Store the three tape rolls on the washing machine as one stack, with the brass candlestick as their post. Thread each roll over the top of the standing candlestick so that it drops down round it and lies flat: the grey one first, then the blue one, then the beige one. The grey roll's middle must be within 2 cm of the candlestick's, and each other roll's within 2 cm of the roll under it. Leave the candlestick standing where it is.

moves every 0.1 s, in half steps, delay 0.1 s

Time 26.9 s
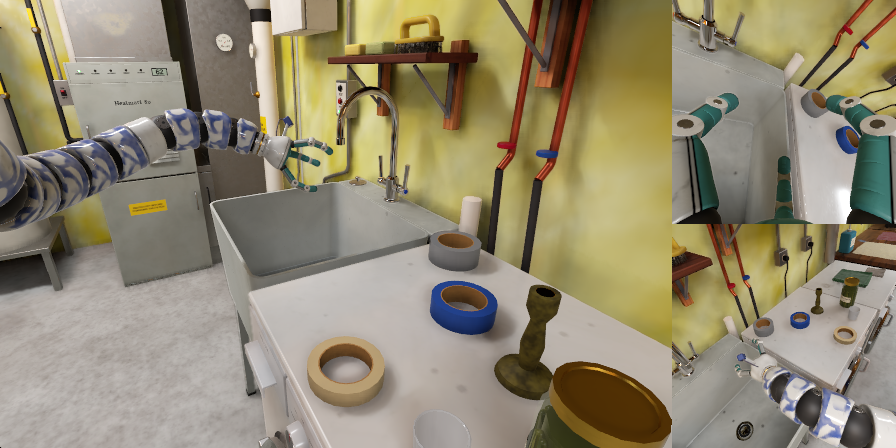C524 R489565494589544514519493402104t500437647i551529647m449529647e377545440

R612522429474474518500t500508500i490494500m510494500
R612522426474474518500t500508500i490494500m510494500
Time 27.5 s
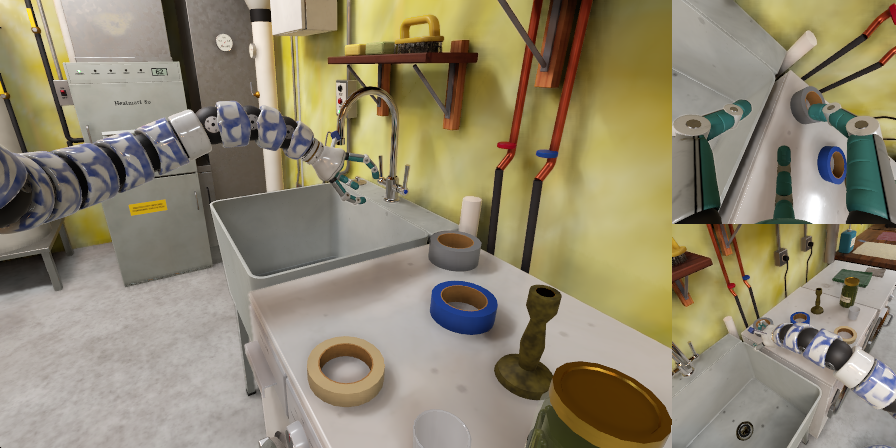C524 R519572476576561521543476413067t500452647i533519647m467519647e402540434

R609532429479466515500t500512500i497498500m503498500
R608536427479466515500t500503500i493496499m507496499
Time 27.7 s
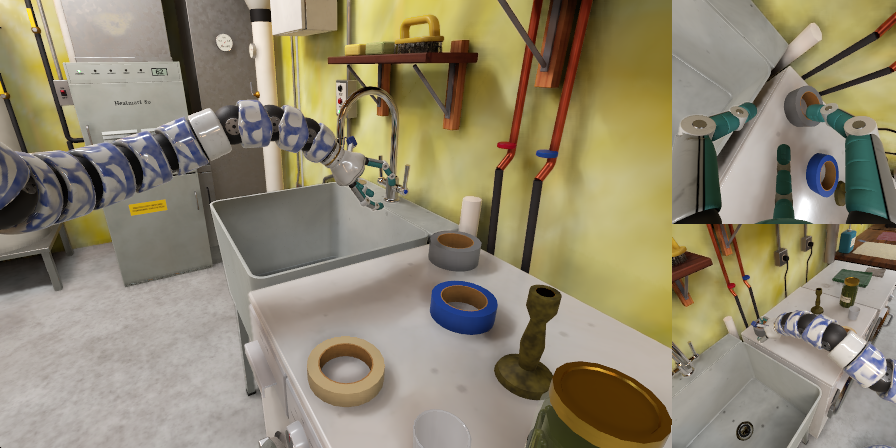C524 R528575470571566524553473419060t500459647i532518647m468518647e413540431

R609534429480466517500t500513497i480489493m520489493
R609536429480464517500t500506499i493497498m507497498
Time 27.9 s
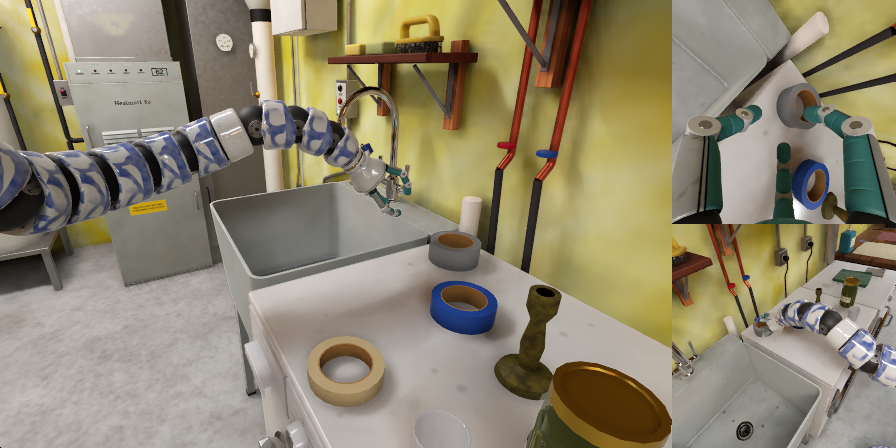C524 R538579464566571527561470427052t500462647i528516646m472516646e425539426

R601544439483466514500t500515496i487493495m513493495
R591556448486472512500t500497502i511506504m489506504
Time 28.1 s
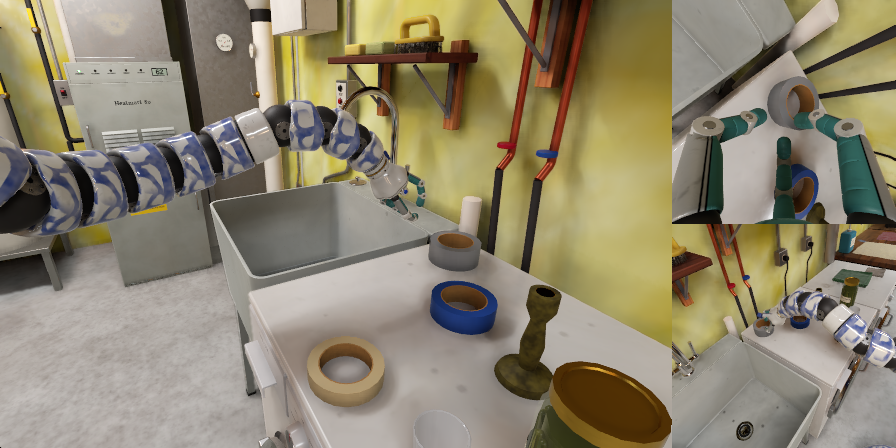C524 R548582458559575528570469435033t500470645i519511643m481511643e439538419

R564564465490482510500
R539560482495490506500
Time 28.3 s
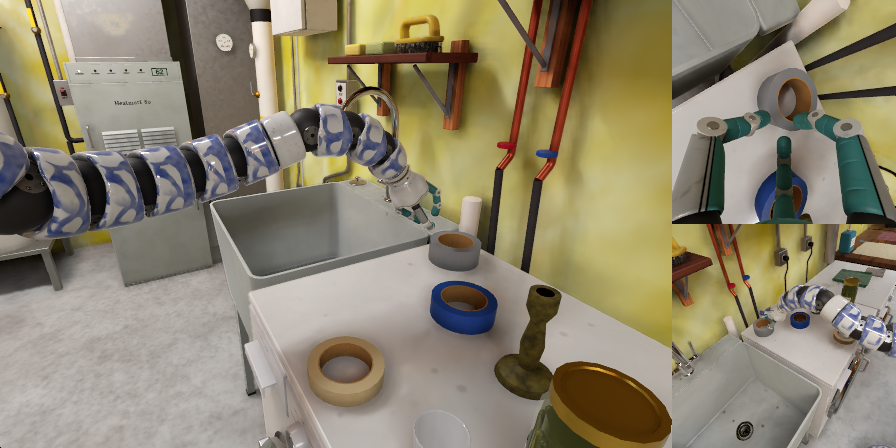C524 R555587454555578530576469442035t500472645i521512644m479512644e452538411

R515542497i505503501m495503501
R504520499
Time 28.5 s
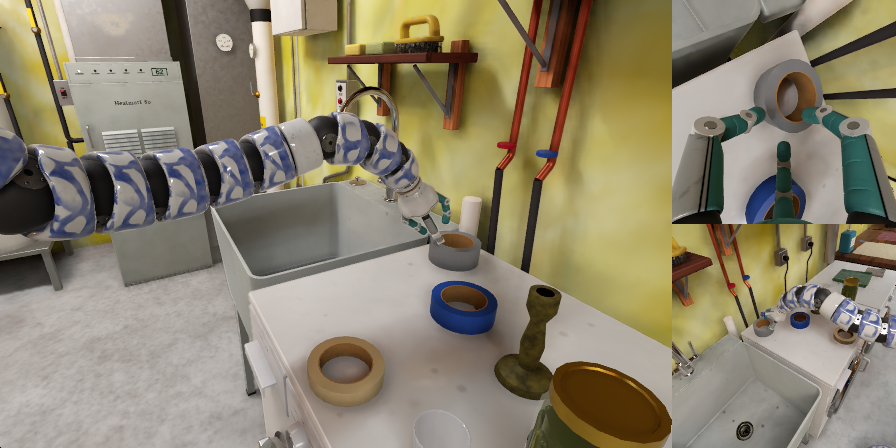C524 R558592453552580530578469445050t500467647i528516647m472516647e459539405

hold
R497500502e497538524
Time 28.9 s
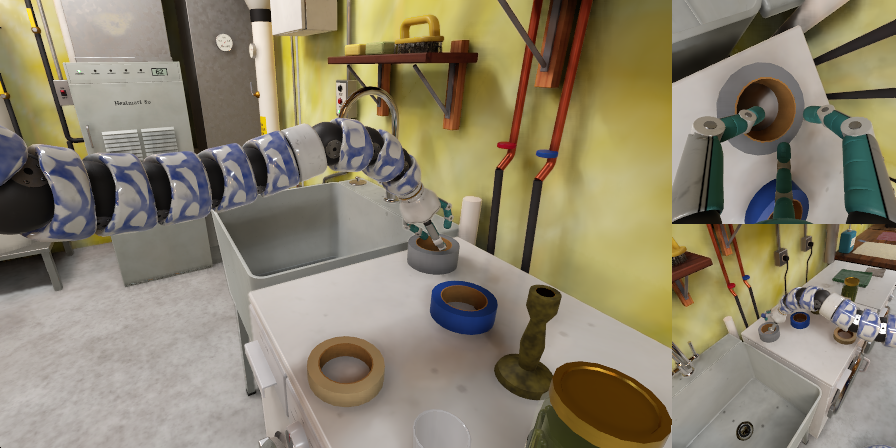C524 R559595453552580530578470445051t500467647i529517647m471517647e461541404

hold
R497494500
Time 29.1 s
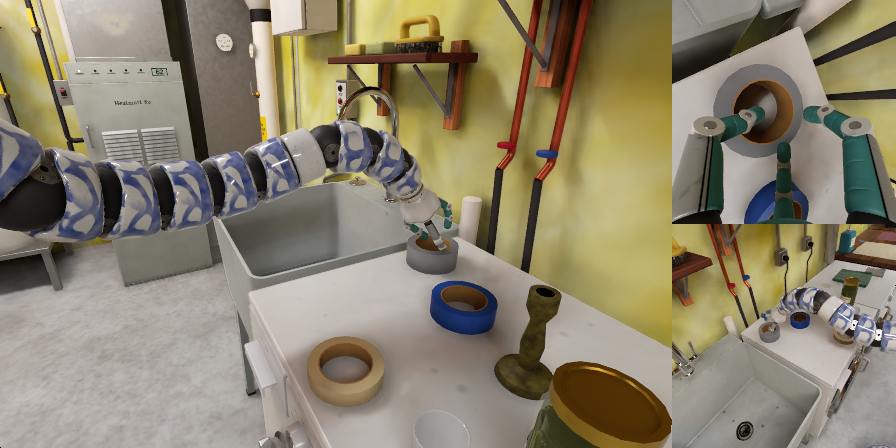C524 R559594452552580530578470445051t500467647i529517647m471517647e461545406

R496498501
R483498500
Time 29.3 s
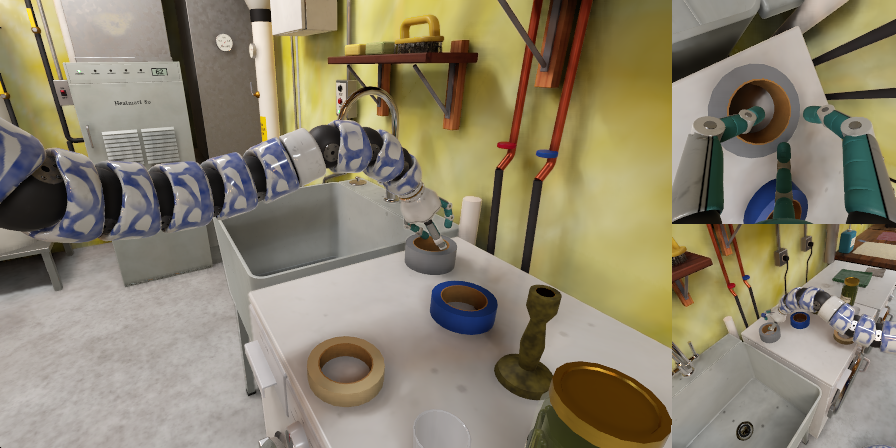C524 R559594452552580530578470445051t500467647i529517647m471517647e461545406

R465500492
R441500485
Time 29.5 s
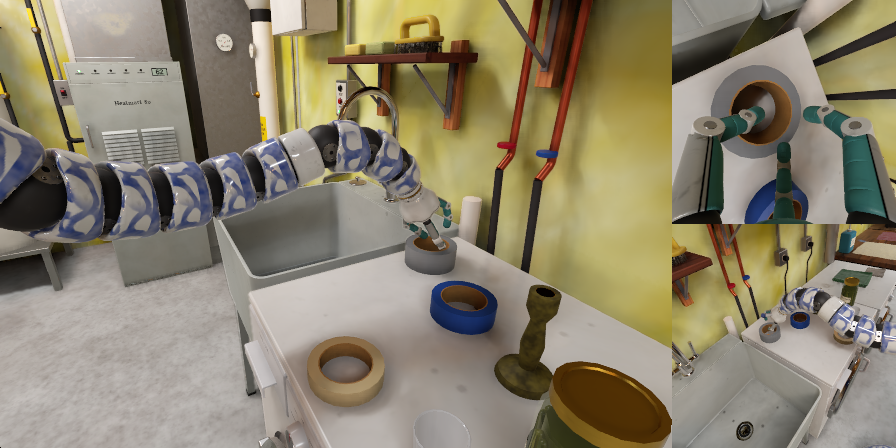C524 R558594453552580531578470445051t500467647i529517647m471517647e460545407

R423500481
R429512482
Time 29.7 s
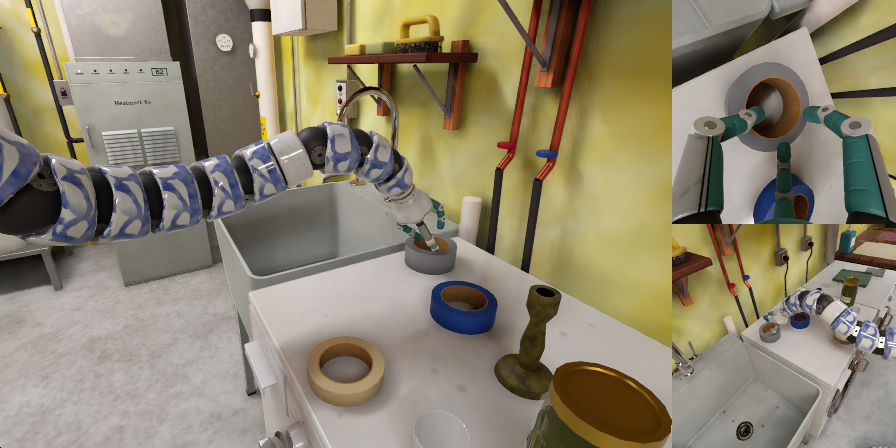C524 R553594451552580531578470445051t500467647i529517647m471517647e455547409

R448538488
R475552493
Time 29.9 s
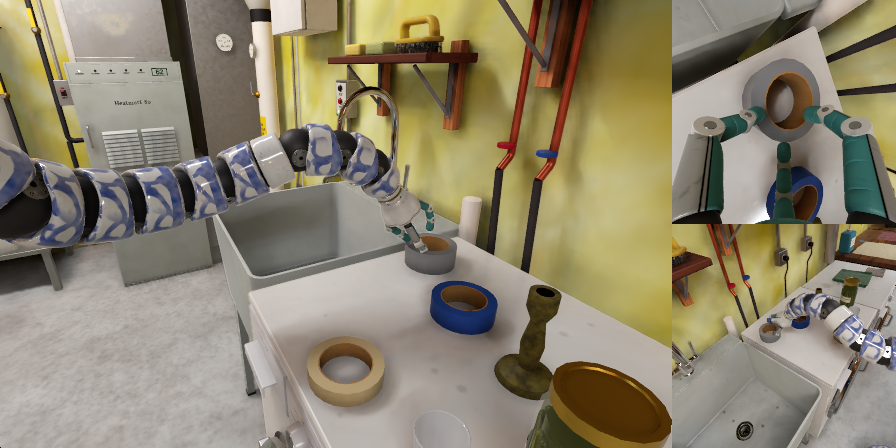C524 R547595450552579531578470445051t500467647i529517647m471517647e447548411

R491558501
R500548503
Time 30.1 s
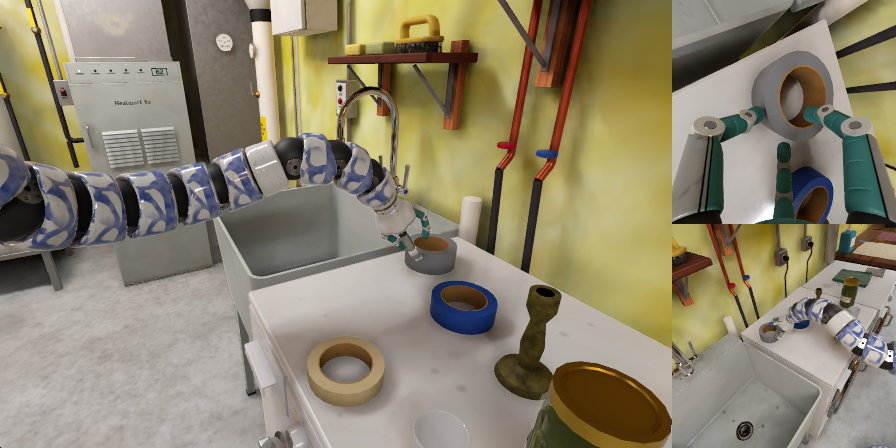C524 R545601449552580530578470445051t500467647i529517647m471517647e444551411

R501538502
R497524500
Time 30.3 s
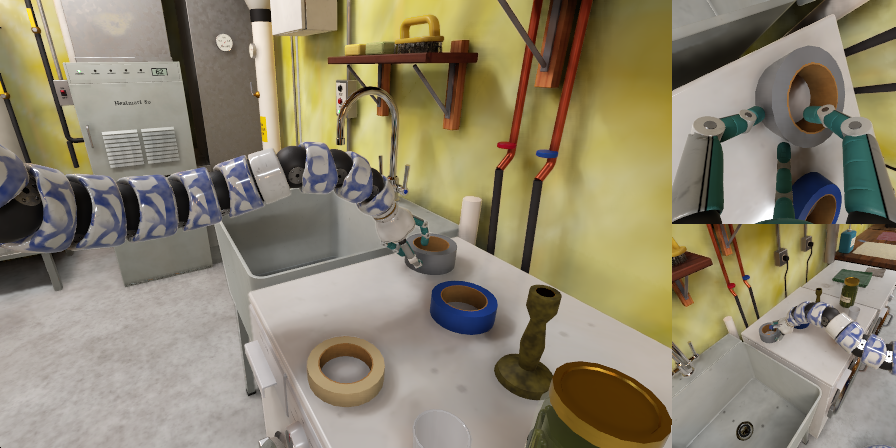C524 R546605449552580530578470445051t500467647i529517647m471517647e444553410

hold
hold
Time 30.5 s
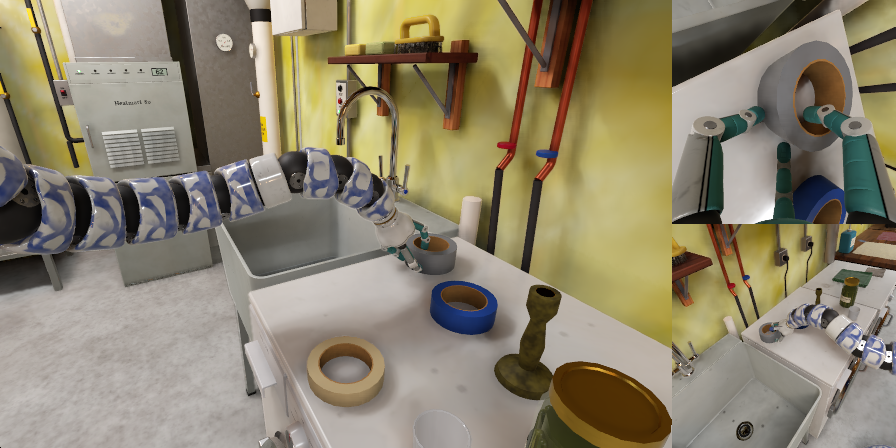C524 R545608449552580530578470445051t500467647i529517647m471517647e444555410

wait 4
R496494501
hold
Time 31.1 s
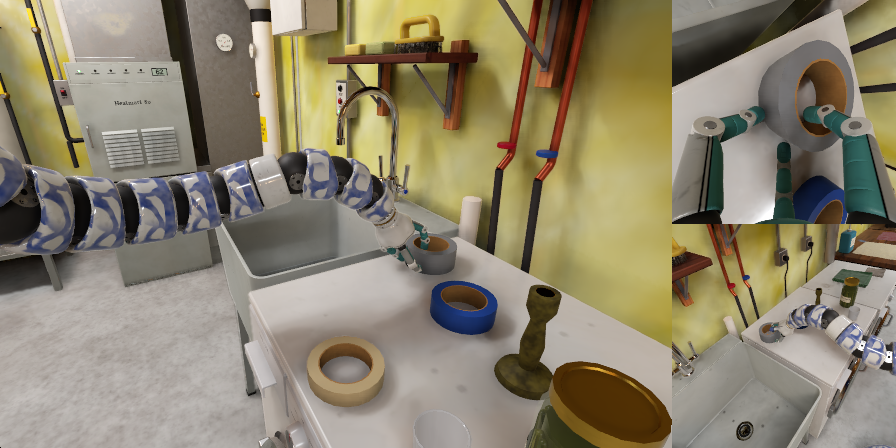C524 R545608449552580530578470445051t500467647i529517647m471517647e444555410

hold
hold
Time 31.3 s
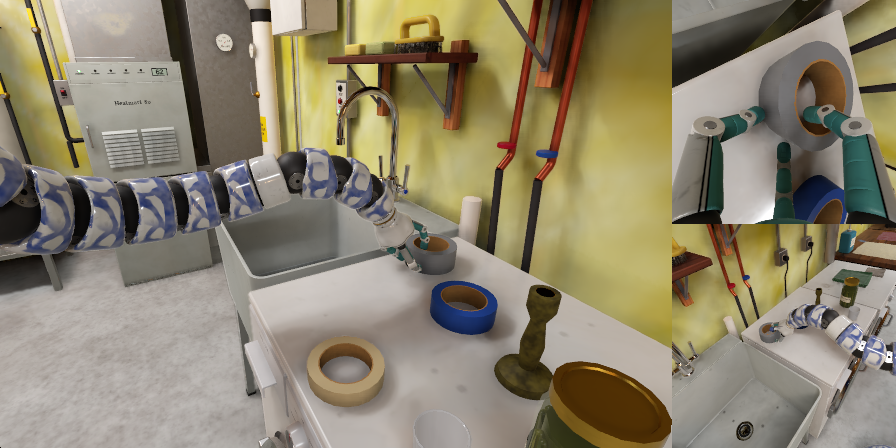C524 R545607449552580530578470445051t500467647i529517647m471517647e444555410

Rt500502500i499499500m501499500
Rt500512500i489494500m511494500
Rt500504499i495497499m505497499
Ri496498500m504498500
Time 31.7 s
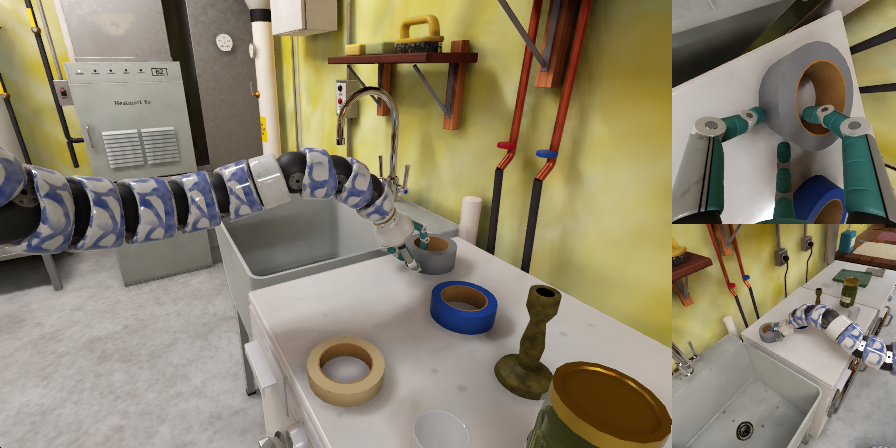C524 R545607449552580530578470445046t500469647i527516647m473516647e444555410

Rt500497500i495497500m505497500
Rt500506499i495497499m505497499
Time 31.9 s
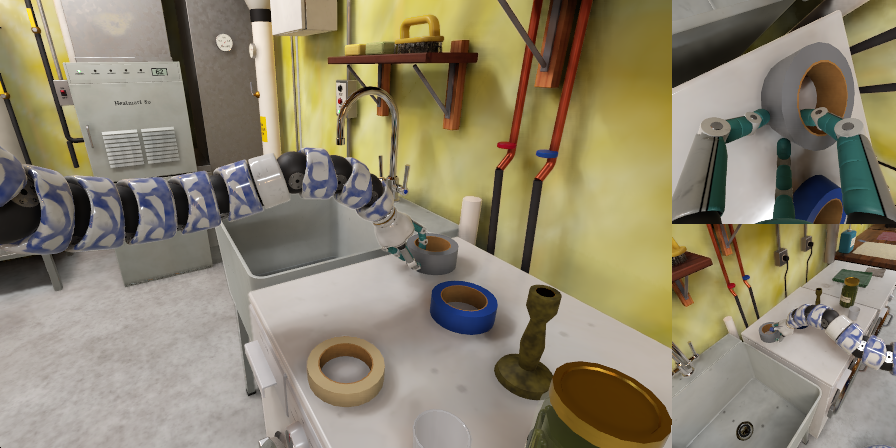C524 R545607449552580530578470445038t500472646i523513646m477513646e444555410

Rt500509498i493496497m508496497
Rt500509498i494497497m507497497
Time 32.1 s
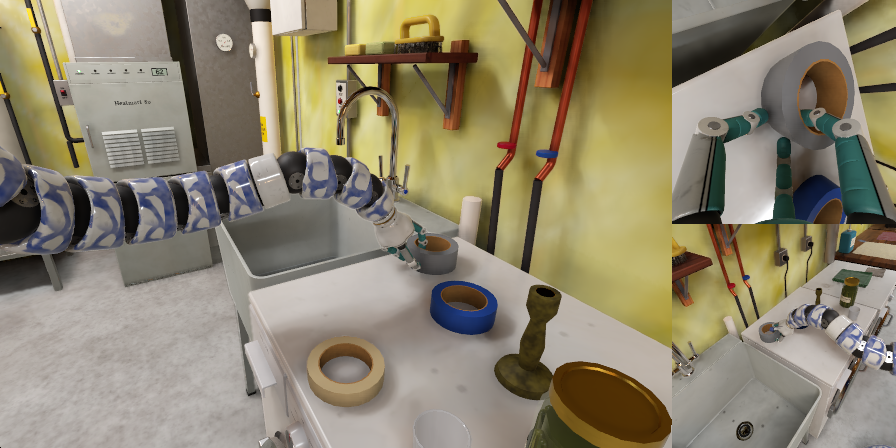C524 R545607449552580530578470445035t500472647i521512647m479512647e444555410

Rt500507498i492496496m508496496
Ri491495496m506497497
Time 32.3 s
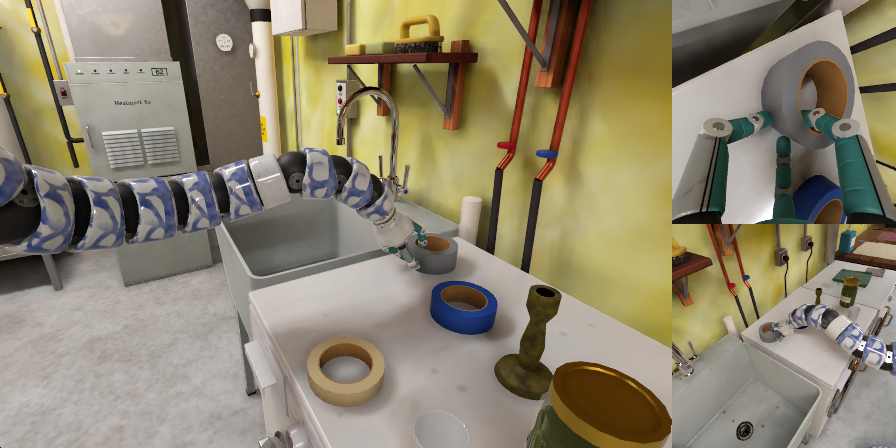C524 R545607449552580530578470445030t500477646i521512646m481510646e444555410

Ri491494496m505498498
Rm504500499
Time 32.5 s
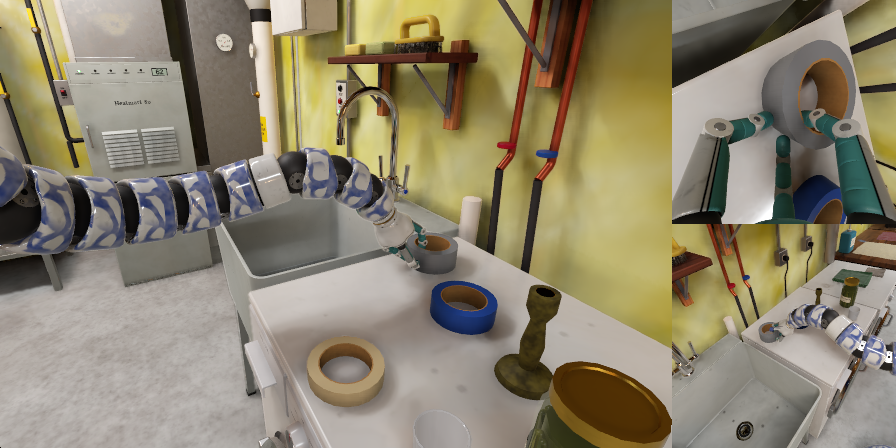C524 R545607449552580530578470445028t500478646i520512646m482509644e444555410

Rm504501500
hold
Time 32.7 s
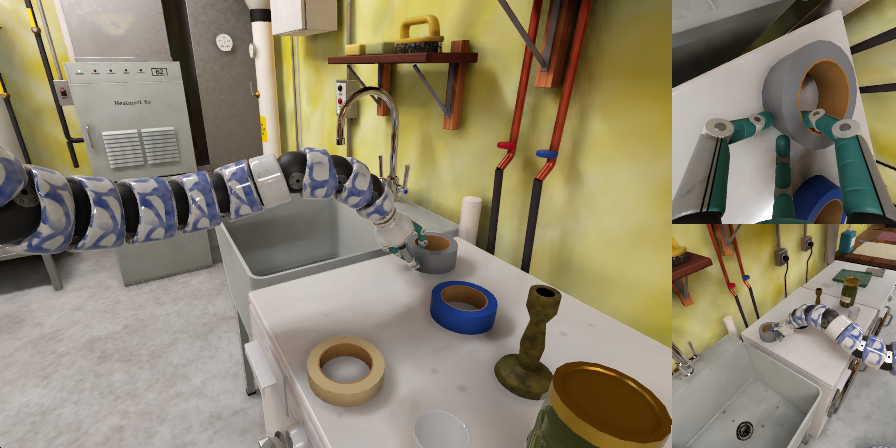C524 R545607449552580530578470445027t500478645i520512646m482509644e444555410

hold
R497486500
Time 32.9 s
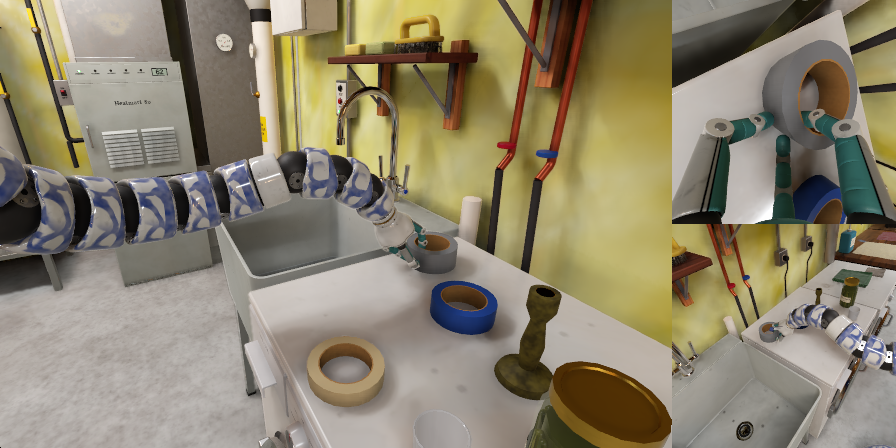C524 R545607449552580530578470445027t500479645i520512646m483509645e444555410

R498470501
R497442500500504500500i493493496m504501499
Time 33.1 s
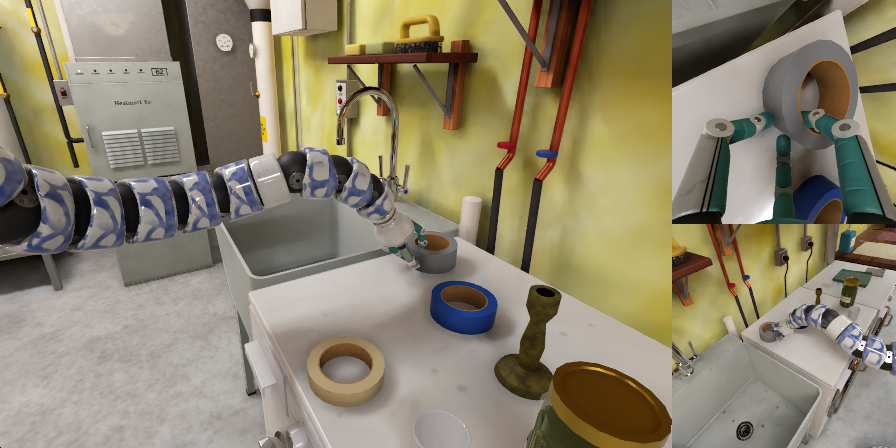C524 R545607449552580530578470445027t500479645i519512646m483509645e444555410

R496416498500508500500
R498404472500512500500
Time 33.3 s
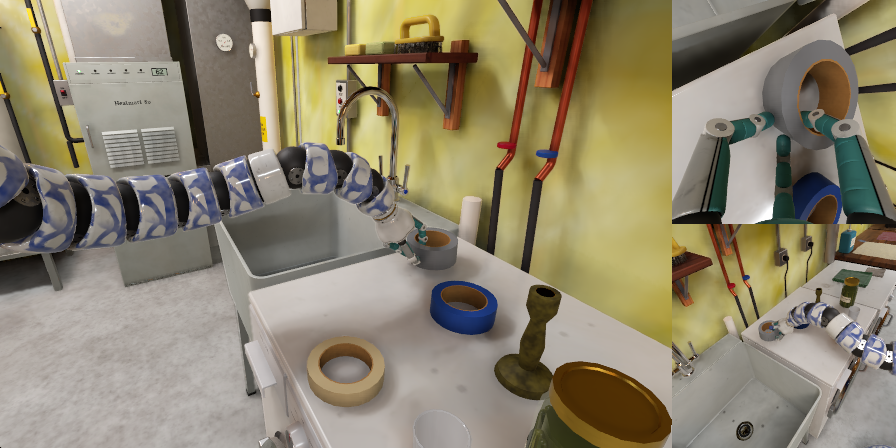C524 R545603449552580530578470445026t500479645i519512646m483509645e444552411

R504406439500516500500
R505420406500516500500
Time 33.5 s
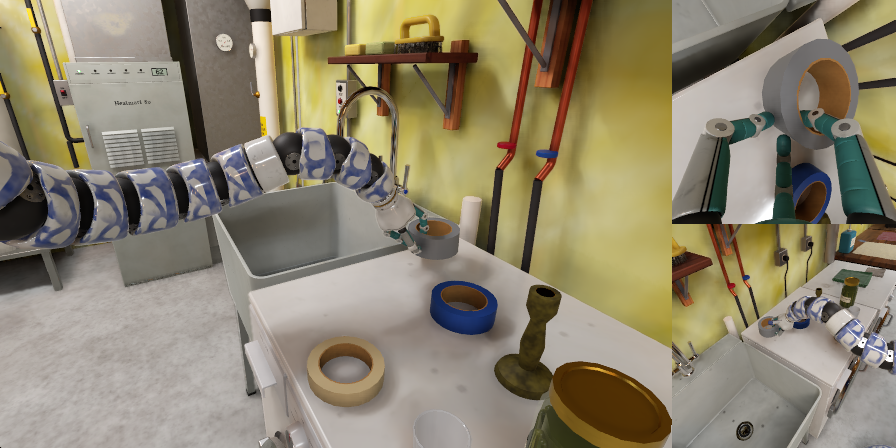C524 R545595448553580528576470442026t500479645i520511646m483510645e443548413

R510430385500518500500
R510438378498518501500
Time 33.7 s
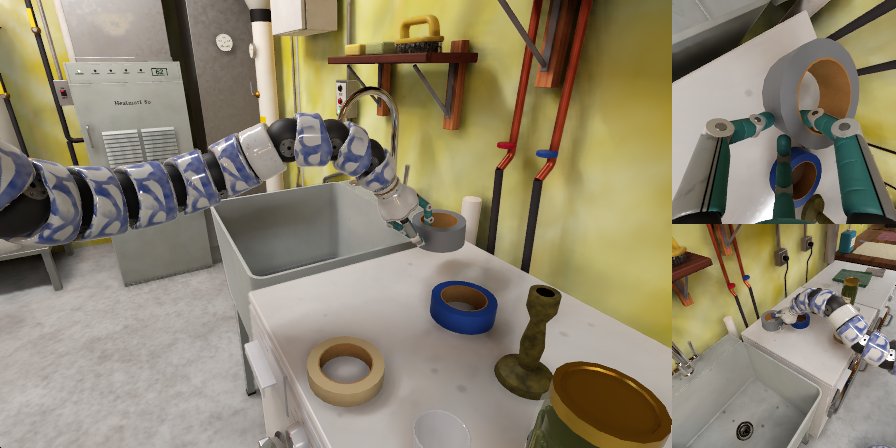C524 R546588441554580526573471439026t500479645i520510646m483510645e443544413

R512440377498518501500i491495496m504501499
R513438376497518500500e532492465
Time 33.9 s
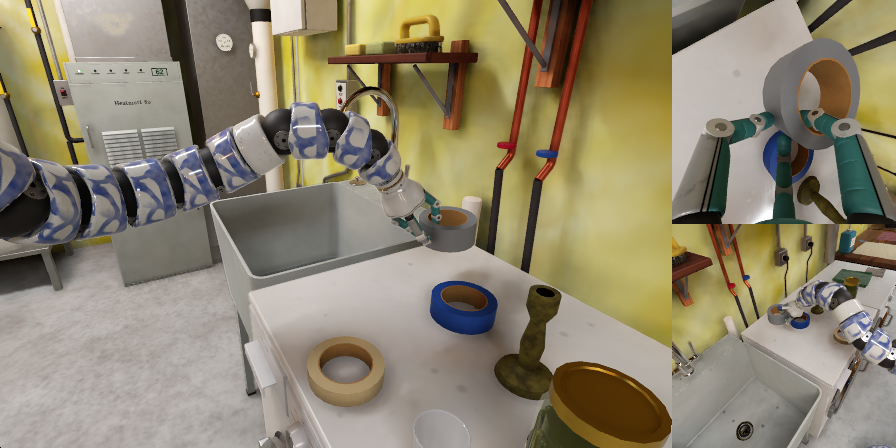C524 R547583430555580523570471435026t500479645i520510646m483510645e444542411

R512440374498516501500
R513438376497516500500
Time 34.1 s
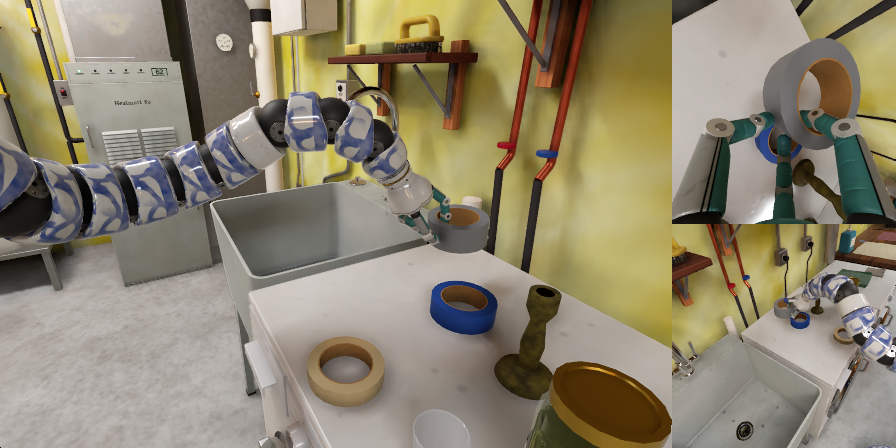C524 R548577420556580520567471432026t500479645i519510646m483510645e445540409

R513440376498518501500
R513438376498518501500
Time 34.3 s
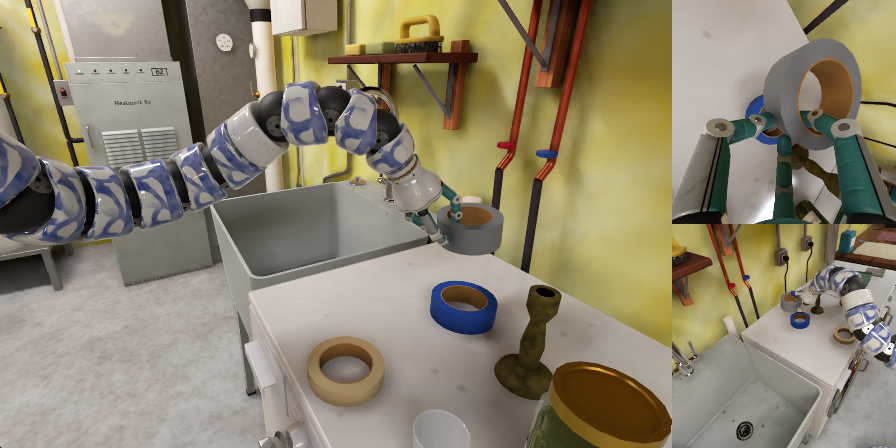C524 R550572409556581518564471429026t500479645i519510646m483510645e449539405

R513436376498518501500
R513438376500516500500e544462455
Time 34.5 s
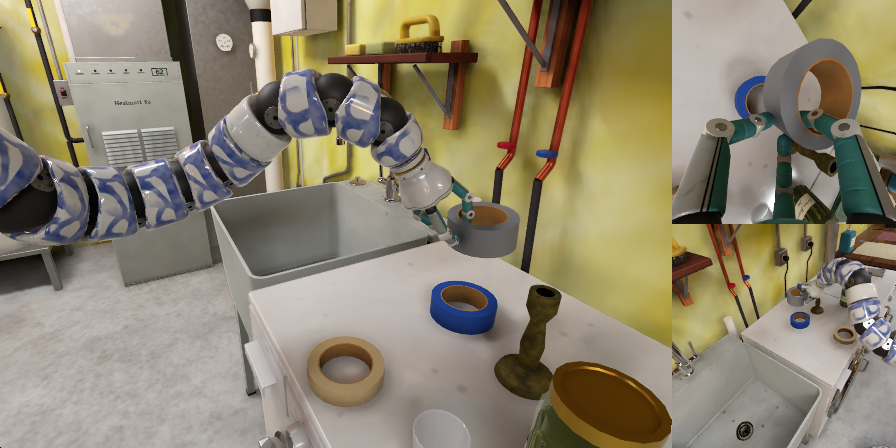C524 R551567398557581514560471426026t500479645i519510646m483510645e452537402

R513442376500516500500
R513456376500516500500
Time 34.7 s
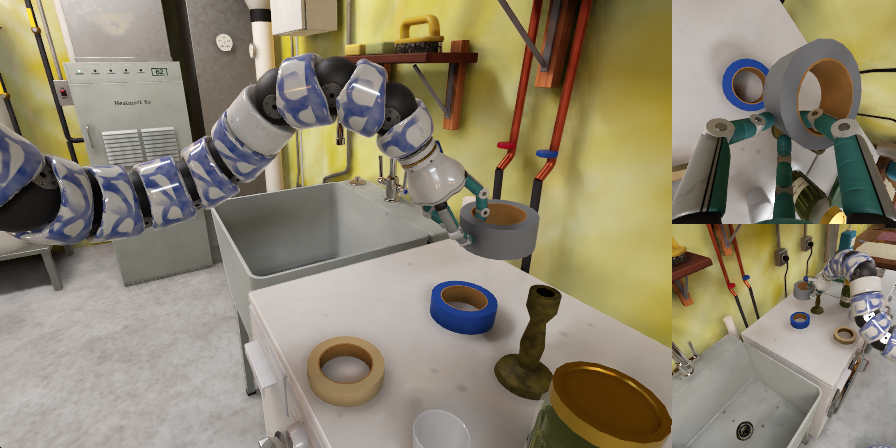C524 R553562388557581512557471423026t500479645i519510646m483510645e456534398

R514470378498516501500
R513486396497514500500
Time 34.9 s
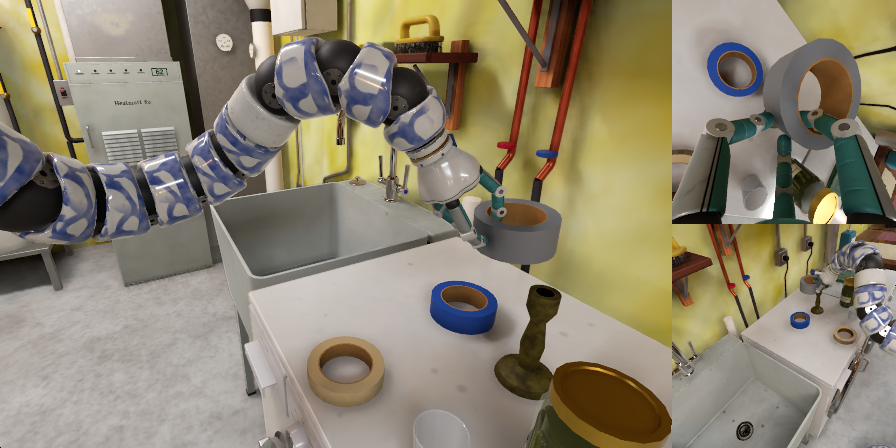C524 R554558377558581509553471420026t500479645i519510646m483510645e460531394

R508500424497510500500i491496496m503501499
R502504457499506498500
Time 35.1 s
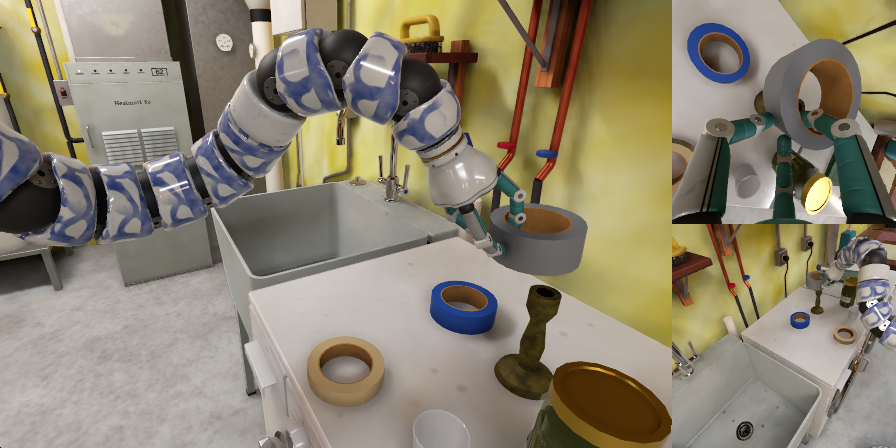C524 R556557367558581506550471418026t500479645i519510646m483510645e463531388

R499504481
Re493478505
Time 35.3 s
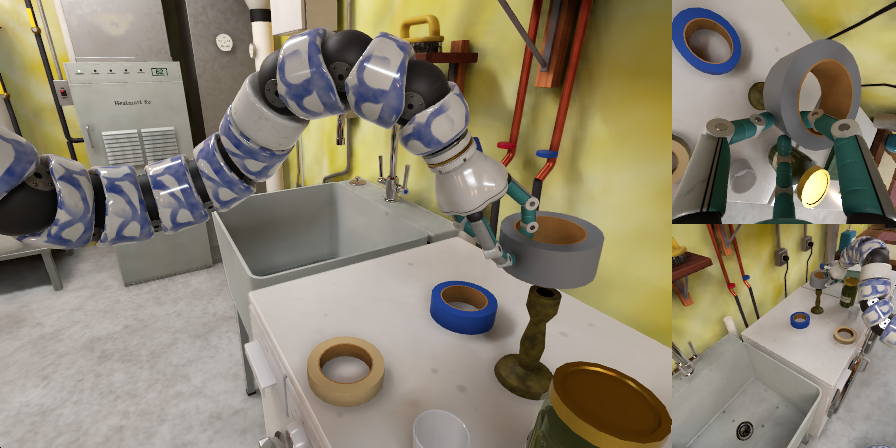C524 R556557362558581505548471417026t500479645i519511646m483510645e464531386

Re494478509
hold
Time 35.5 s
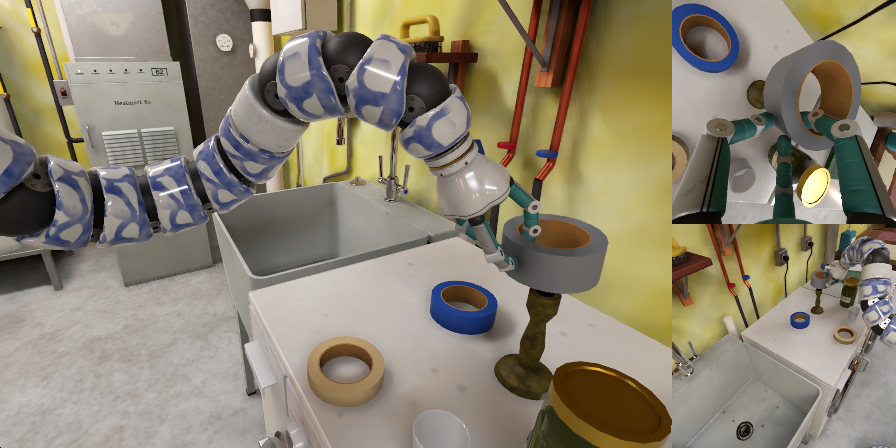C524 R557558361558581504547471417026t500480645i519511646m483510645e464532385

hold
R496496501i492494496
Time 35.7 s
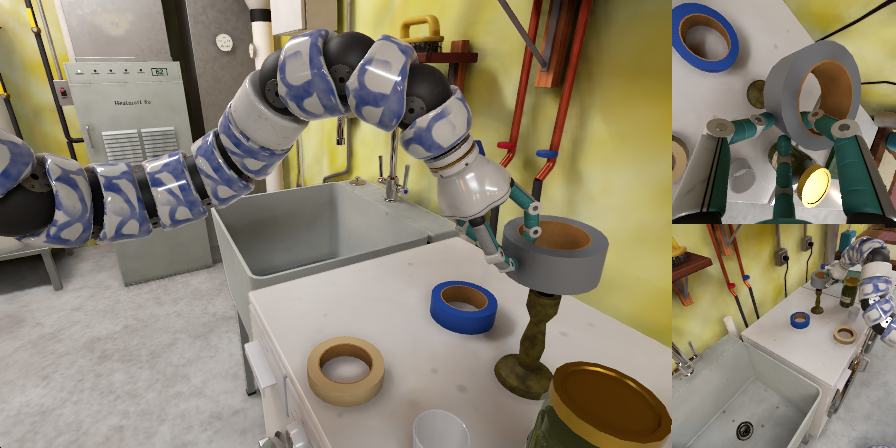C524 R557558361558581504547471417026t500480645i518511646m483510645e463529387

hold
R496508501500500503500
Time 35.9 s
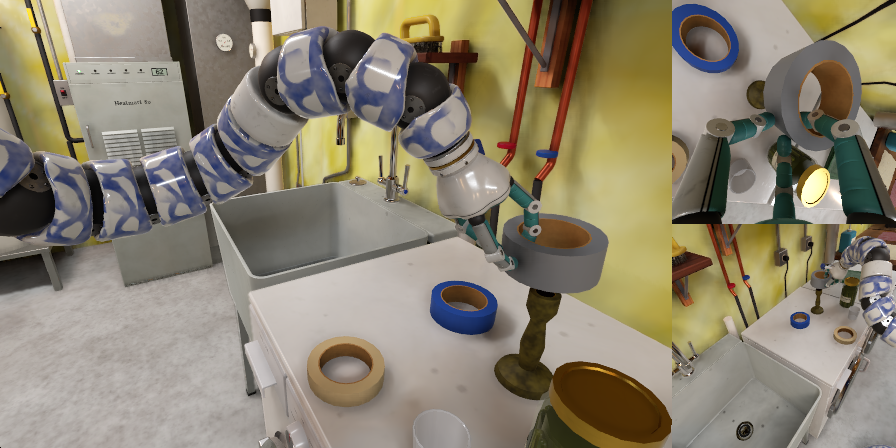C524 R557558361558581504547471417026t500480645i518511645m483510645e463529387

R495522503499498506500
R496542505497498510500
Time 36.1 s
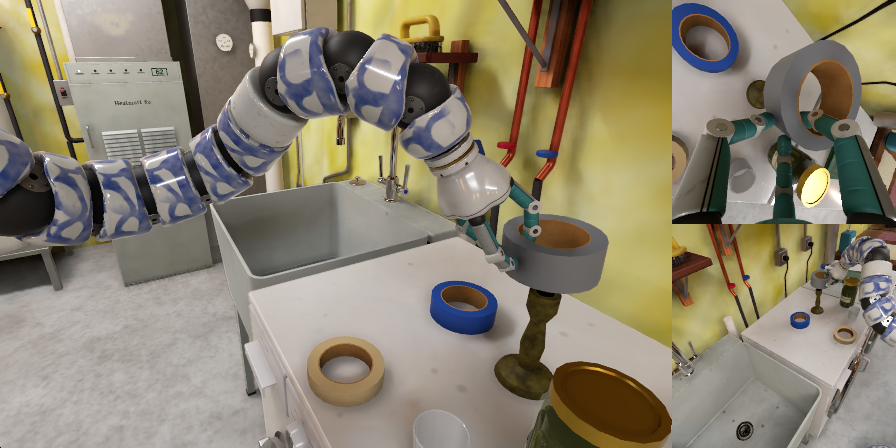C524 R557558361558581504547471417025t500480645i518511645m483510645e463529387

R498556504497496510500
R497568502
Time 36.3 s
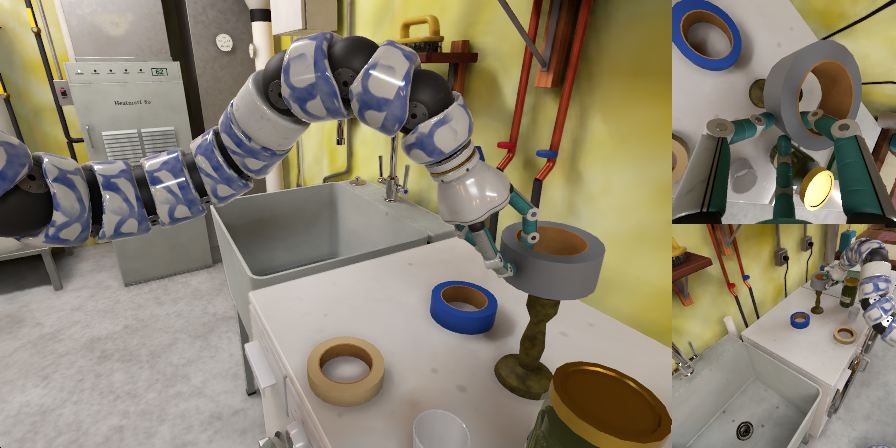C524 R557561361556583504549471417025t500480645i518511645m483510645e464530386

R496576501500498503500
R496580501
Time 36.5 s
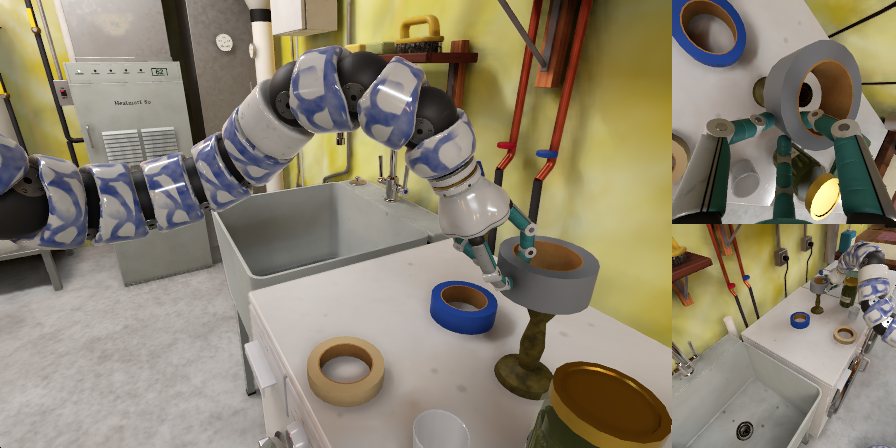C524 R557567362553585504550472418025t500480645i519511645m483510645e464533385

R497580502
R496582501
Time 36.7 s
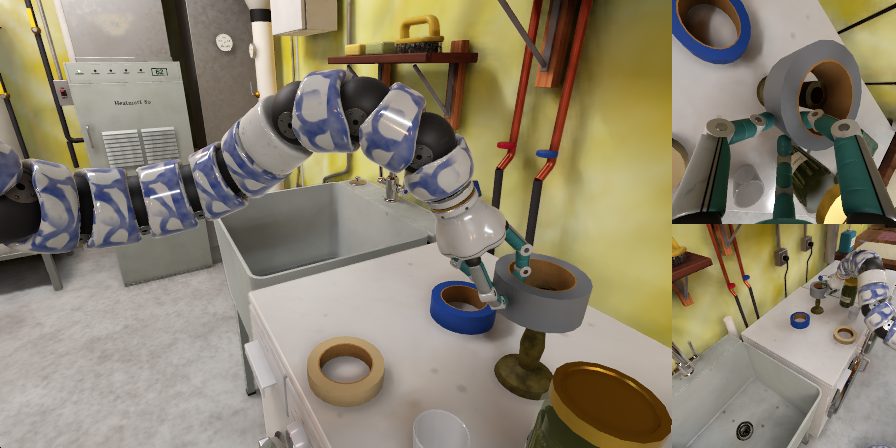C524 R556575362553585504551472418026t500480645i519511646m483510645e462537385

R495586503
R498580501
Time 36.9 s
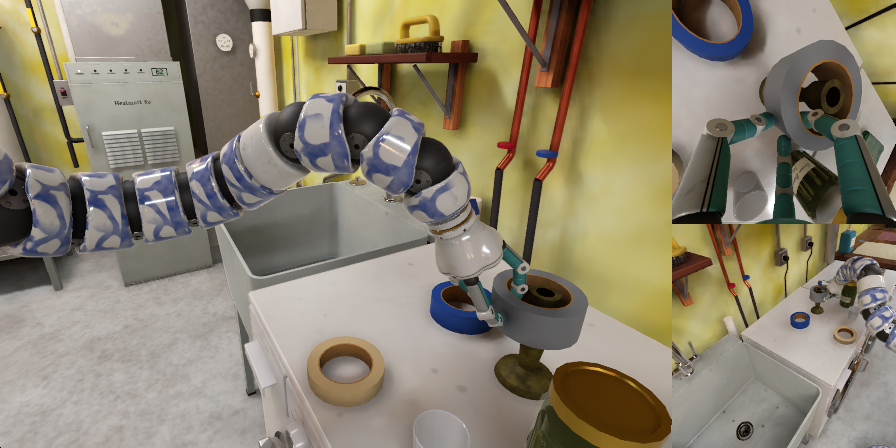C524 R557582362552585504551472418025t500480645i519511645m483510645e460541384

R503572500
R504564499
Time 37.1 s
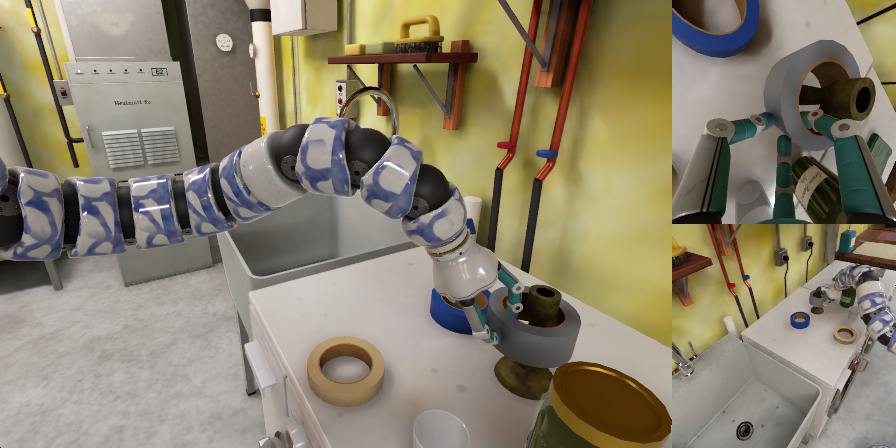C524 R557590362552585504551472418025t500480645i519511645m483510645e459545383

R506556501
R504544502
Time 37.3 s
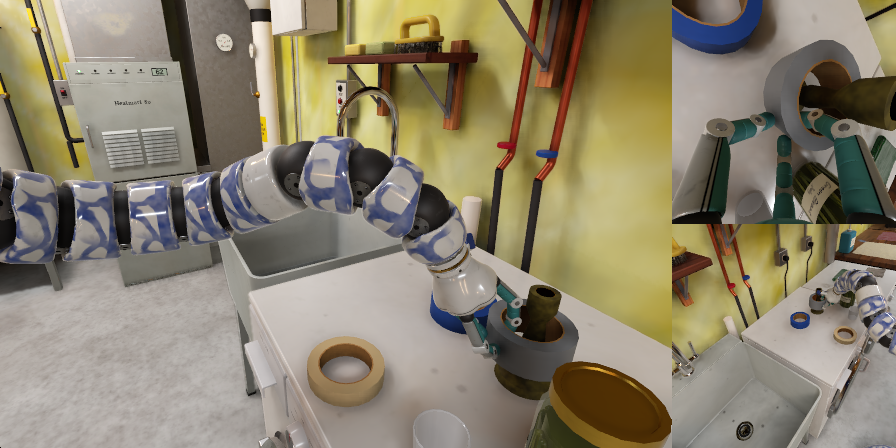C524 R557596362553585504551472418025t500480645i519511645m483510645e458548382

R503530500
R502516499
